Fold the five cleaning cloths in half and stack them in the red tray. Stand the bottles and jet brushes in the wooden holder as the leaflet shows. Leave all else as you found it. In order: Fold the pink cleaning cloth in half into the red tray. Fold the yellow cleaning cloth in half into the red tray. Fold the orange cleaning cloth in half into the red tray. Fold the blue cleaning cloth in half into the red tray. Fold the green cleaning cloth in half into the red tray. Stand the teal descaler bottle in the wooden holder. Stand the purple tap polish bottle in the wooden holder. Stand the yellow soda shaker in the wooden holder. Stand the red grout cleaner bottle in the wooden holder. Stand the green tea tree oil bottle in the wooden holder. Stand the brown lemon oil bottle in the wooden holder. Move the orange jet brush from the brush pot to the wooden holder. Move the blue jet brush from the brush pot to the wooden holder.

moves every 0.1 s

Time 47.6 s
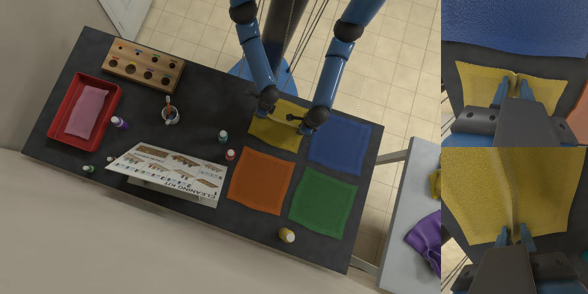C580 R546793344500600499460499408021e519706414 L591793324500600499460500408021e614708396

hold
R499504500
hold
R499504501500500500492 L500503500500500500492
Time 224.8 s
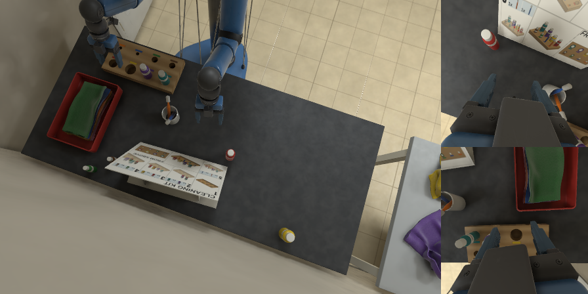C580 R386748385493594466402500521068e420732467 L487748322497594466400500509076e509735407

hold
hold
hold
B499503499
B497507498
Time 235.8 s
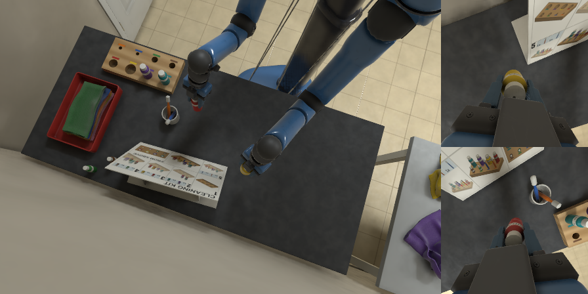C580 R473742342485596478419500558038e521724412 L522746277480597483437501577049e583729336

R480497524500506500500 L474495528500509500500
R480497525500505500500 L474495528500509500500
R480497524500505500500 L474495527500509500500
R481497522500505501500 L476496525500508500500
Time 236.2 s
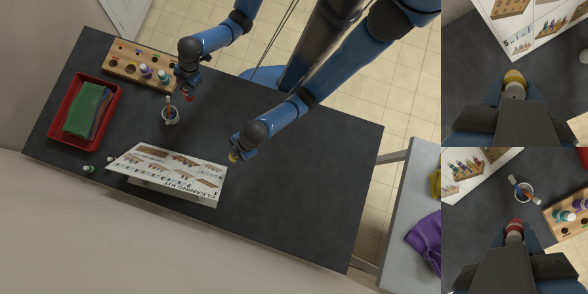C580 R464741352484596479424501564038e518725416 L510744289478597486448501585049e579728339

R484498519501505501500 L479496522501507500500
R488499515501504500500 L484497517501505501500
R492499511 L489498511500504501500
R496499506500501500500 L495498506
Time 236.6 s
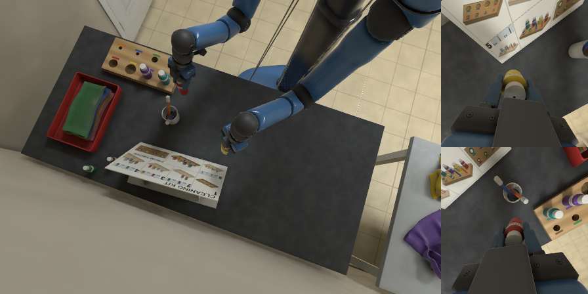C580 R459741358482597481427500568038e517725419 L504744296477597488455500589049e576727340

L499498502
hold
hold
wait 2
B501497502
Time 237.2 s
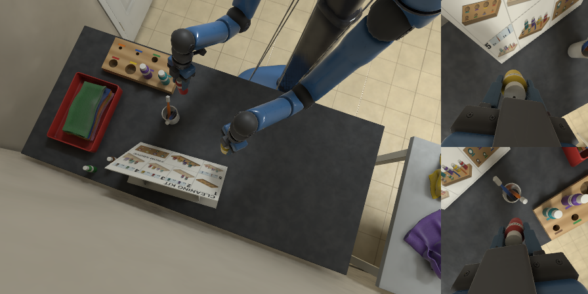C580 R459740358482597481427500568038e517725419 L504743296477597488454500589049e575727340

B503491505
B505484509
B507478513
R498500502 B508472517
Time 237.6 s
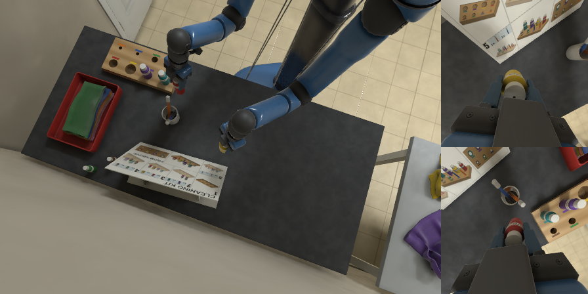C580 R455740359483597480425500566038e511725421 L501743298477597487451500587049e572727344

B510466520
B512461523
B515456526
B516451529
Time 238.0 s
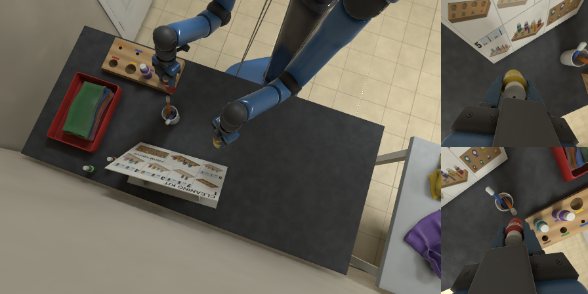C580 R444740360484597479420500560038e497725426 L495743303478596485445500584049e563727353

B517447532
B519444534
B520441536
B521438537
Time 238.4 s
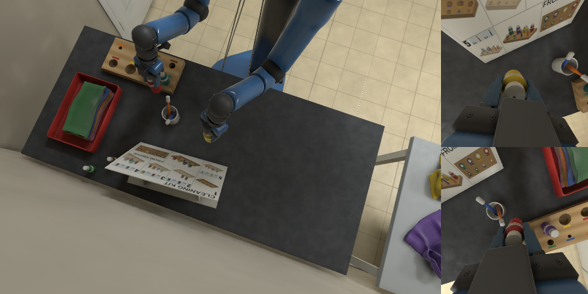C580 R431740360486597478415500552038e475725431 L487743308480597483437500578049e548727366

B521436538
B522434540
B522434540
B523433540
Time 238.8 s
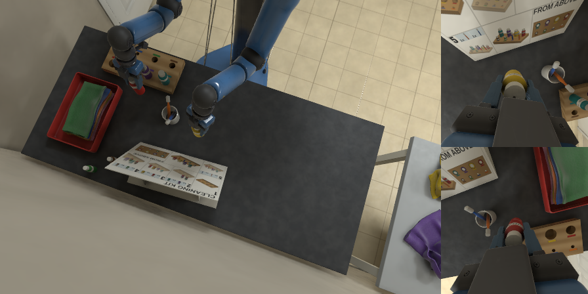C580 R411740358490597476408500540038e449725434 L474743315482597481427500569049e530727379

B523433540
B522434540
B521436539
B521438537
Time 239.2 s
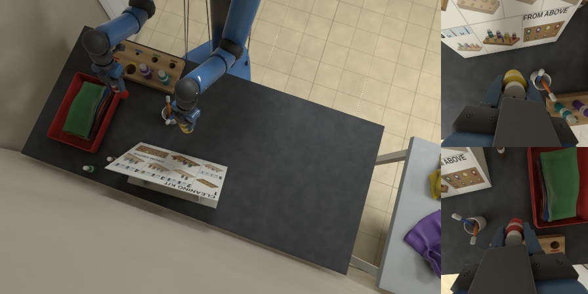C580 R394740354493597475404500528038e422725434 L462743318485597479419500559049e509727389

B520441535
B518444534
B517448532
B516452529
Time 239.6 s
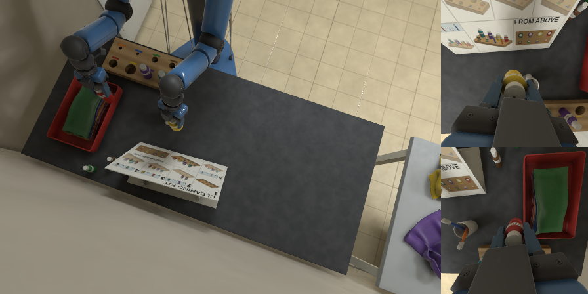C580 R382740350495597474402500519038e399725431 L453743320487597477414500551049e491727396

B514456526
B512461523
B511467520
B509472517
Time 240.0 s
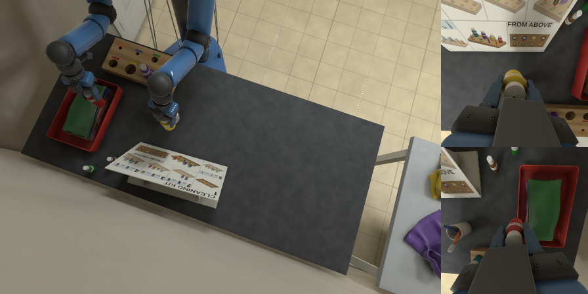C580 R371740345497597474401500511038e384725428 L444743321489597476410501544049e477727399

B506478513
B504484509
B503491505
hold
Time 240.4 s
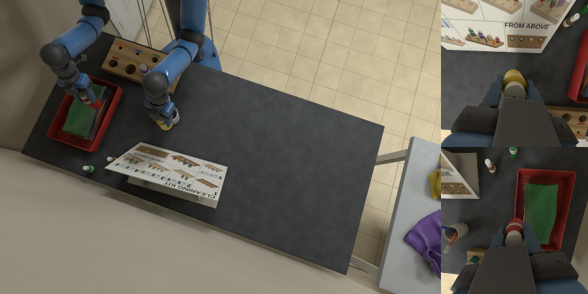C580 R368740343498597474400500509038e377725426 L442743321489597476409501542049e472727400

hold
R502499501
R500500507 L499499502
R498502514500501500500 L495499503500501500500
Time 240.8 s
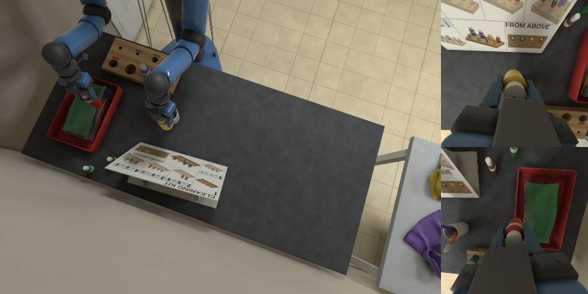C580 R369741344497597474400500509038e377726427 L442744321489597476409500542049e472727400

R496504521500502500500 L492499504
R496506527500502500500 L491499505500501500500
R497507533500502500500 L491499507500502500500
R498507536500503500500 L490499508500503500500
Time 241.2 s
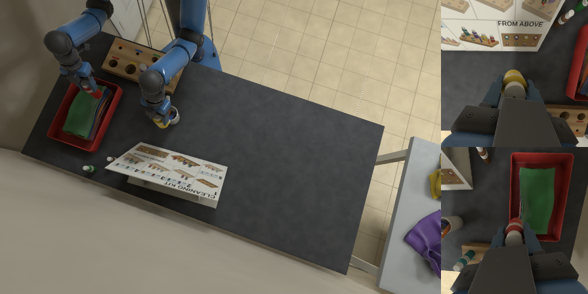C580 R367744358497596474401500513038e378730438 L438744324489597477411500545049e471727401

R498507537500503500500 L489500508
R498508537501503500500 L488500508500502500500
R498509537501503500500 L486500509500503500500
R498509536 L485501511500503500500
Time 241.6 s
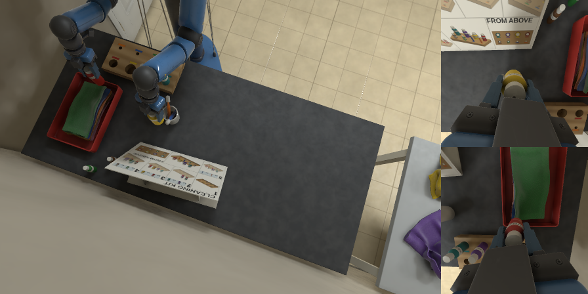C580 R367747372496597474401500517038e379734453 L433744327488597477412500548049e469728403

R499509536500501500500 L484501512500503501500
R502509536 L483501514500504501500
R504509536 L480503518500505500500
R505510535 L478504521500506500500
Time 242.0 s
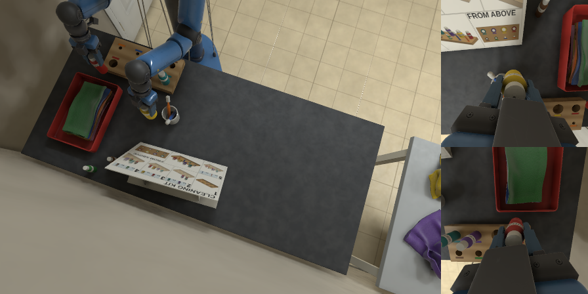C580 R368751388495597474402500518038e382735471 L425745334486597478415500553049e468729406

R506515533 L476506524500507500500
R506519530 L476507525500507500500
R505520524 L479507524500506500500
R504519518 L484506522501505501500
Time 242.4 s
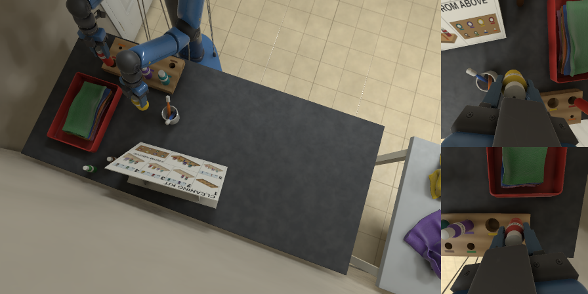C580 R370760402495597474402500518038e385733489 L414749346484597479422500562049e467730412

R503515511 L489505516501504501500
R502511507 L493504510500503500500
R501506503 L497501505
hold
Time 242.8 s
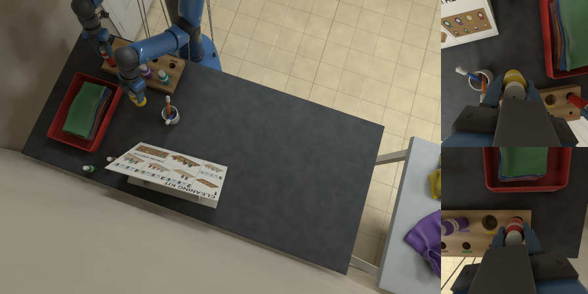C580 R371765405495597475402500518038e386731495 L412750350483597480424500565049e467731415

L500499500
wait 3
R500500500
R499502500
R498504500
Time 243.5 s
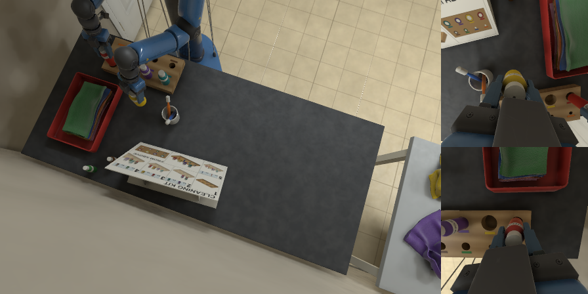C580 R371765404495597475402500518038e386731495 L411750350483597480424500565049e467731415

R498505500
R499504500
R500504500
R500504500
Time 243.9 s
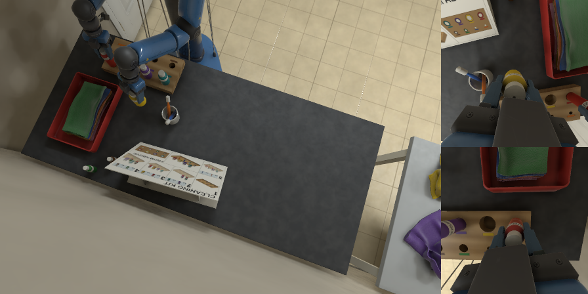C580 R370768404495597475402500518038e386731495 L411750350483597480424500565049e467731415

R500504500
R500504500
R500504500
R500504500
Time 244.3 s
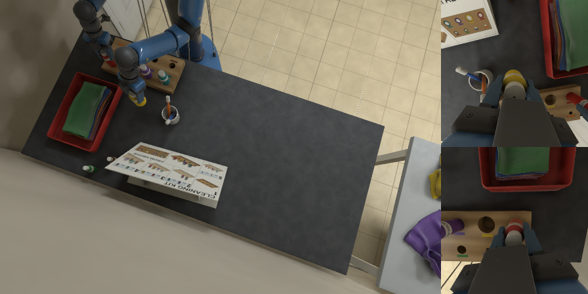C580 R370770404495597475402500518038e387731496 L411750350483597480424500565049e467731415

R500504500
R500504500
R500504500
R500504500
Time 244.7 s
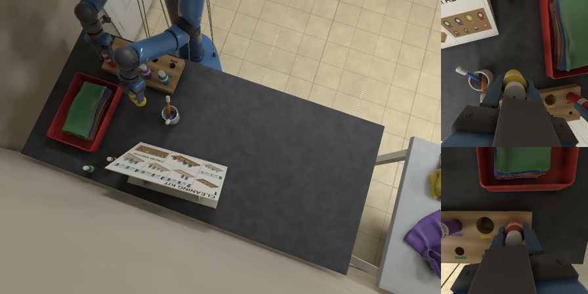C580 R370772404495597475402500518038e387731496 L411750350483597480424500565049e467731415

R500504500
R500504500
R500504500
R500504500
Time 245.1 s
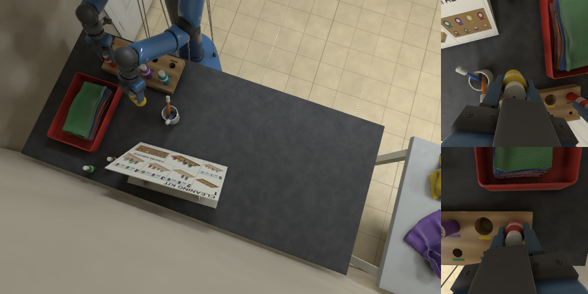C580 R370774404495597475402500518038e387731497 L411750350483597480424500565049e467731415

R500504500
R500504500
R500504500
R500499500
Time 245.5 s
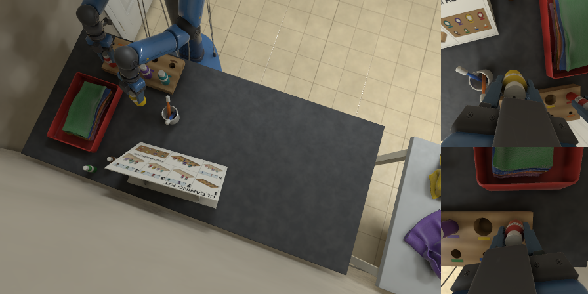C580 R370775404495597474402500518038e387730497 L412750350483597480424500565049e467731415

hold
hold
hold
hold
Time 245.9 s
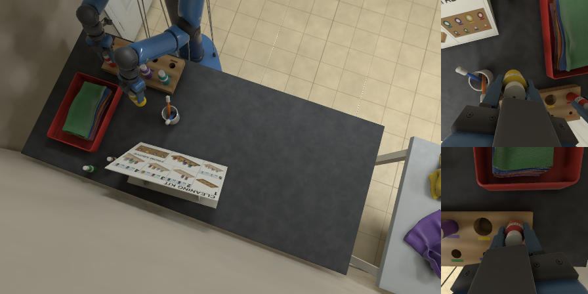C580 R370775404495597475402500518038e387731497 L411750350483597480424500565049e467731415

hold
R500500500500500500522
hold
hold
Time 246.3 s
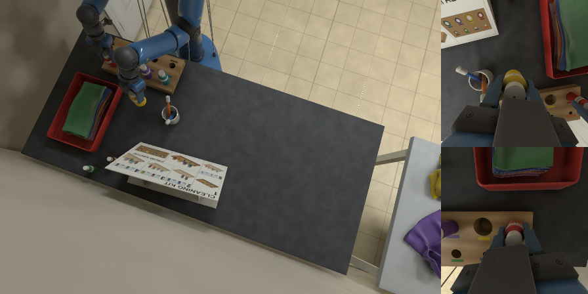C580 R370775404495597475402500518045e387731497 L411750350483597480424500565049e467731415

hold
hold
hold
R500499501
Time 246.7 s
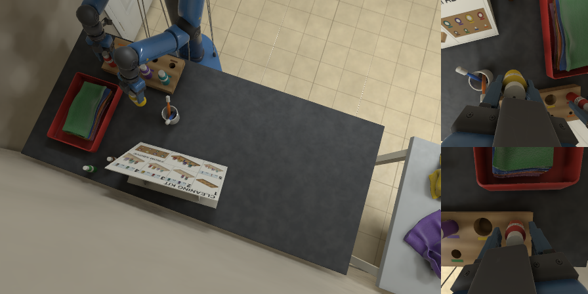C580 R370775404495597475402500518060e387731497 L411750350483597480424500565049e467731415

R500494502
R500487503
R499478505
R497470505
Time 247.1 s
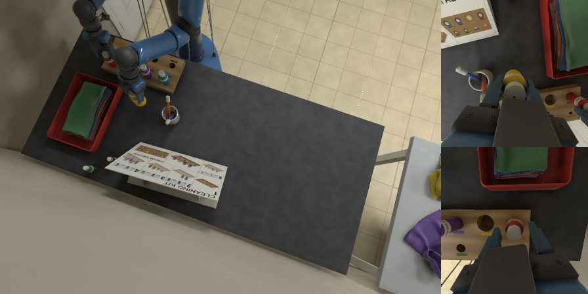C580 R370769406495597475402500518060e387730497 L411750350483597480424500565049e467731415

R492464500496500501500
R486461494491500502500
R480464486490500502500
R475471477491500501500
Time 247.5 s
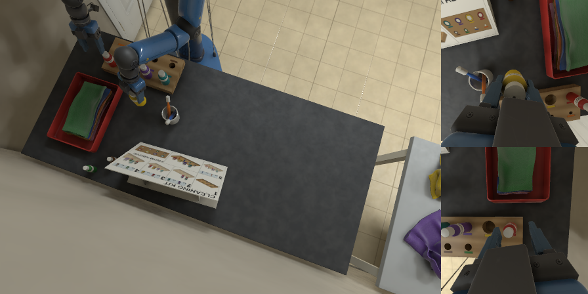C580 R363751402493593463402500518060e390731493 L412750350483597480424500565049e467731415

R472477471492500501500
R472481467492500502497
R473483465492500502500 L497500503
R473483466493500501500 L493501507
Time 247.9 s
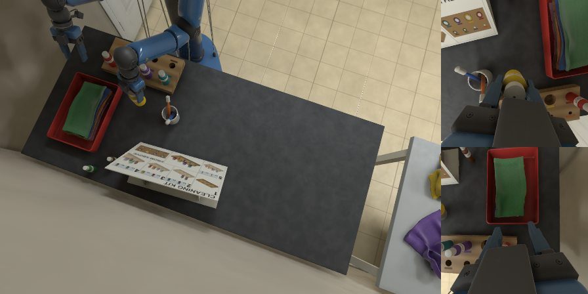C580 R352744389492588453402500517057e386735477 L411750350483597480424500565049e467731415

R473483466493500501500 L488502512
R473484465492501502500 L484503516
R474485465492501502500 L481504520
R474486465493500501500 L479504523
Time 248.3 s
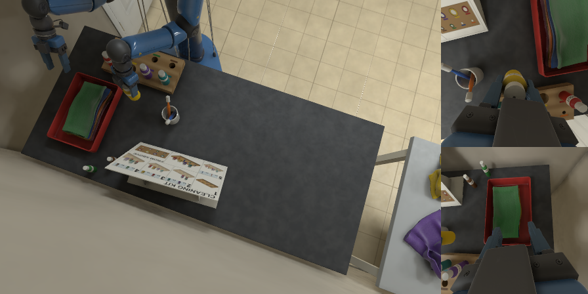C580 R338736371489581443402500518057e378735462 L403752358483597480424500565049e466732418

R476487468494500501497 L478505524
R479488472495500501500 L479505525
R484491478496500501500 L480505526
R489493485497500501500 L481505527
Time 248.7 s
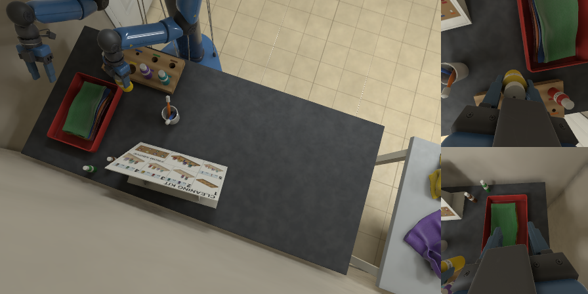C580 R329732361489578438402500518055e371733452 L395755368483597480424500565049e464732421

R494496492 L484506528
R498498497499500500500 L487506530
L492506531
L498507531
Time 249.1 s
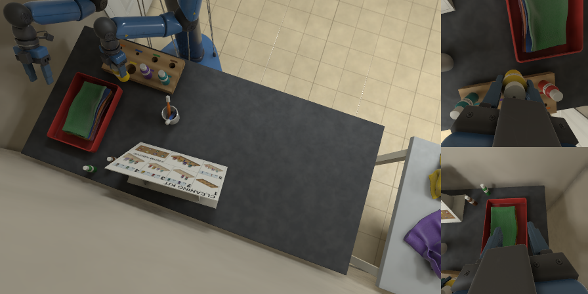C580 R328731358489577437402500518054e370733450 L389758381483597480424500565049e465733426

R501500501 L502510530
L504513529
L504514524
L503515518
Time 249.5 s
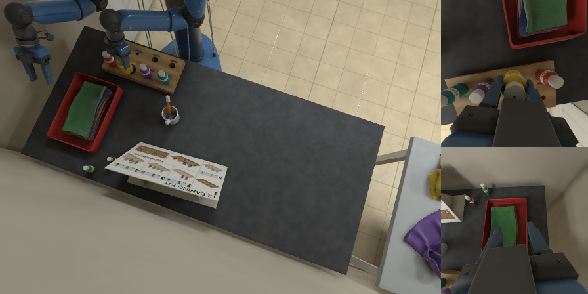C580 R328731359488576437402500518054e370733450 L391764395483597480424500565049e471734431

L503513511
L501510506
L501506503
hold
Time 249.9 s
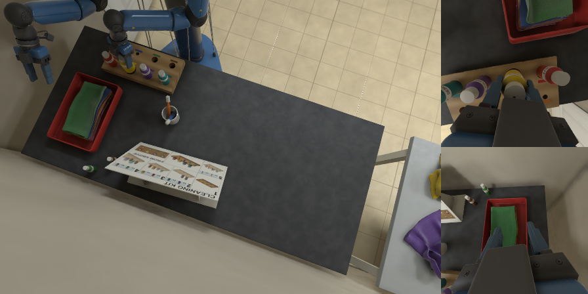C580 R328731359488576437402500518054e370733450 L391768397483597480424500565049e474735433

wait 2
L499500500
L499502501
L499504501
L499504500
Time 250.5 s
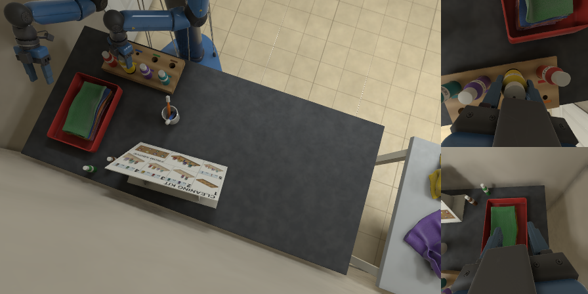C580 R328731359488576437402500518054e370733450 L391769397483597480424500565049e474735433

L499504500
L500504500
L500504501
L500504501
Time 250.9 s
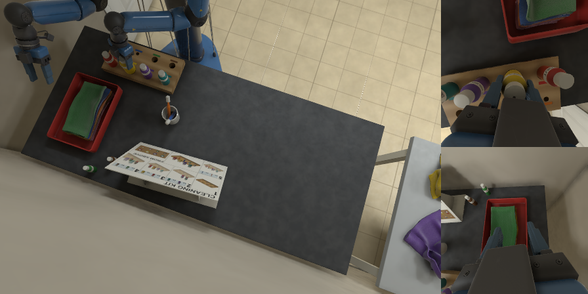C580 R328731359488576437402500518054e370733450 L391772397483597480424500565049e474735433

L500503500
L501503500
L501504500
L500504500
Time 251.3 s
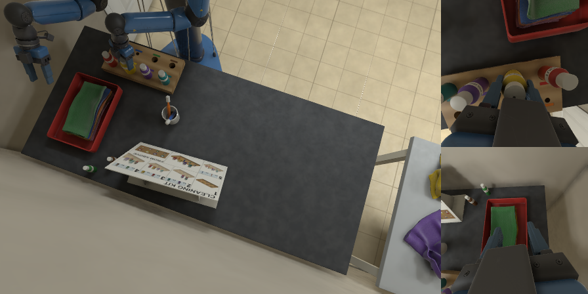C580 R328731359488576437402500518054e370733450 L391773397483597480424500565049e475735433

L500504500
L500504501
L500504501
L500504500
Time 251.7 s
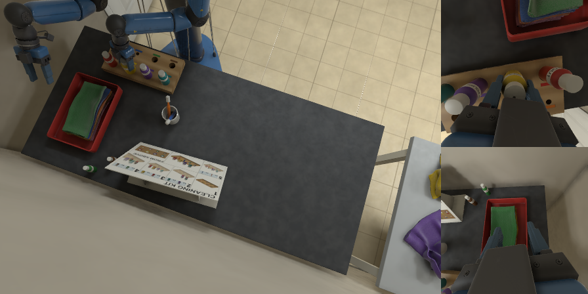C580 R328731359488576437402500518054e370733450 L391776397483597480424500565049e475735433

L501504500
L501504500
L500504500
L500503500
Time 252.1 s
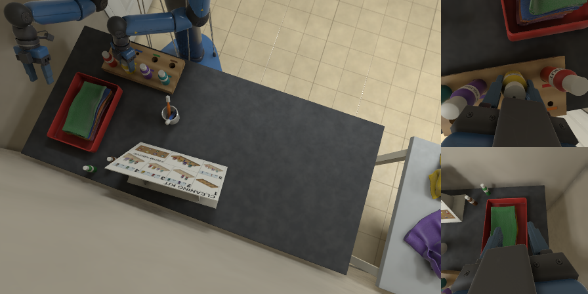C580 R328731359488576437402500518054e370733450 L391778397483597480424500565049e476735433

L500503500
L500504501
L500499500
hold
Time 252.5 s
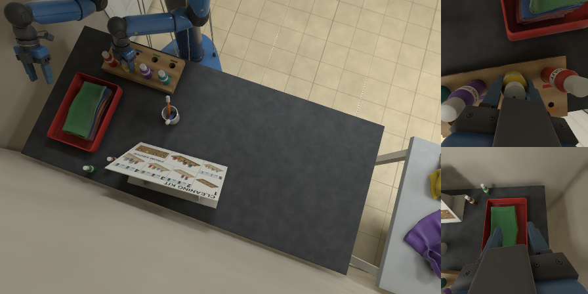C580 R328731359488576437402500518054e370733450 L391778397483597480424500565049e476735433

hold
hold
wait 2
L500499501500500500520
L500500501
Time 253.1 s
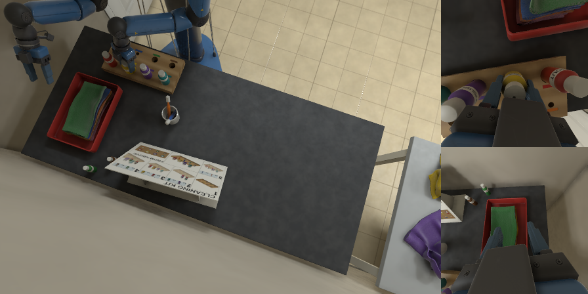C580 R328731359488576437402500518054e370733450 L391779397483597480424500565049e476735433

hold
hold
hold
L502495501
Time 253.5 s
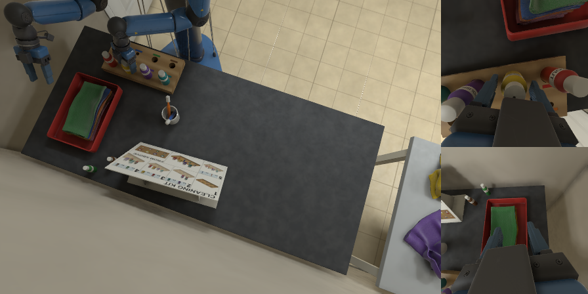C580 R328731359488576437402500518054e370733450 L391779397483597480424500565069e476735433

L503487502
L503477502
L504468501
L504461496497498502500
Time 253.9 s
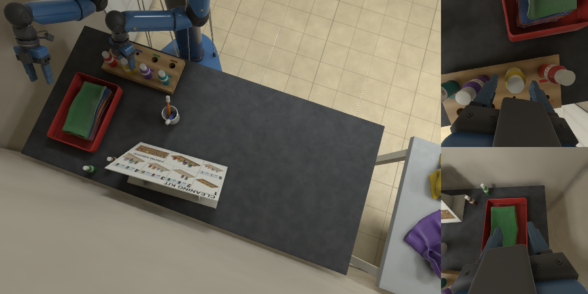C580 R328731359488576437402500518054e370733450 L392769398483597480424500565069e475735433

L503457488494496505500
L504460477493495505500
L507467466493495504497
L509473460494496504500
